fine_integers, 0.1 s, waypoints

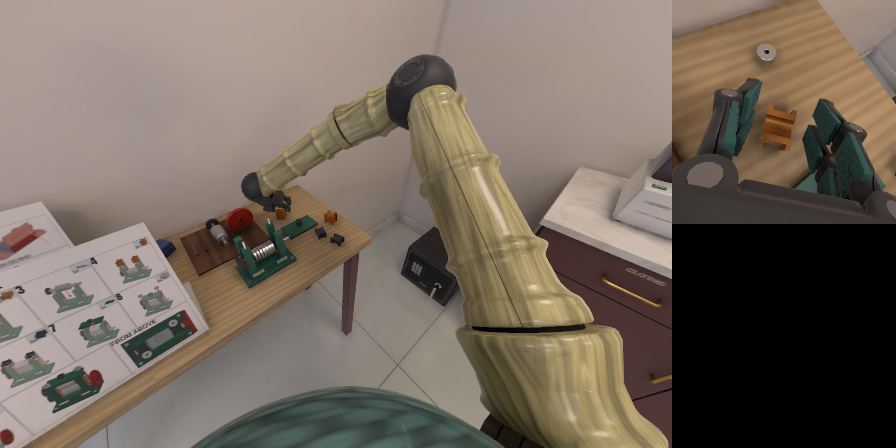R 893 32 841, 63 -20 -75, -31 -95 0, 55. Camera 133 -19 1360, 74 -17 -65, -23 -97 0
89337,3238,84062,28039,-4473,10663,5504

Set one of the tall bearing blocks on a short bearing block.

89419,3238,83603,28040,-4325,10812,5502
